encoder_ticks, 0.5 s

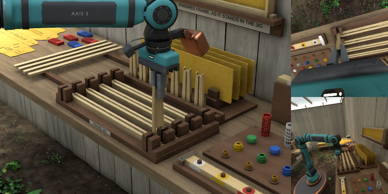R joints 44 1 94 0 85 -27, 499 -424 1007, 0 0 -100, 30 95 0, 9. Base. Camera -499 -1037 1550, 76 50 -43, 54 -84 -2
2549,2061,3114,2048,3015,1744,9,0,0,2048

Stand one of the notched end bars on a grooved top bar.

2544,2060,3154,2034,2969,1750,0,0,0,2048
